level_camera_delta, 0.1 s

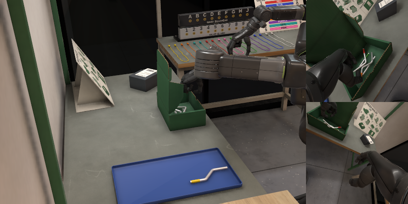R 405 597 1720, 0 100 0, -100 0 6, 60, tips 15 9 124, 23 84 125, 7 84 125, -10 40 66, -21 39 60. L 130 684 1456, 0 100 1, 97 1 -23, 11, tips 18 -28 107, 17 -66 108, 7 -43 74, -10 -40 64, -22 -40 58. Base. Camera 1646, -3 44 90, 100 6 0

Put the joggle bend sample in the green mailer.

R500500500t500499500i500501500m500500500r500500500l500500499 L536493465500513500501t500500500i500500500m500500501r500500502l501500501 B500500500
